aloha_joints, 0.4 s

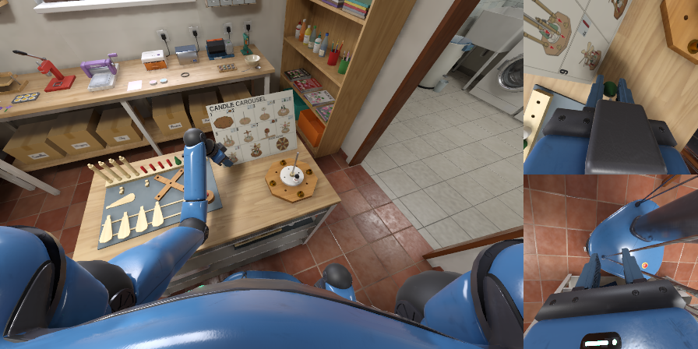R joints 1 -46 132 0 -106 -40, 83 -216 697, -34 1 -94, -58 79 22, 40. L joints 4 25 96 22 -104 -47, 620 174 867, 29 -34 -90, -78 -62 -1, 26. Torso joints 582. Base. Camera 103 2 1498, 58 2 -82, 3 -100 0
[0.073, 0.437, 1.681, 0.382, -1.817, -0.822, 0.28, 0.024, -0.802, 2.298, -0.001, -1.843, -0.690, 0.42, 0.582, 0.000, 0.000, 0.000]

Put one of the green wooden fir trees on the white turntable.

[-0.119, 0.414, 1.725, 0.344, -1.806, -0.722, 0.00, 0.025, -0.802, 2.298, -0.001, -1.843, -0.691, 0.42, 0.582, 0.000, 0.000, 0.000]
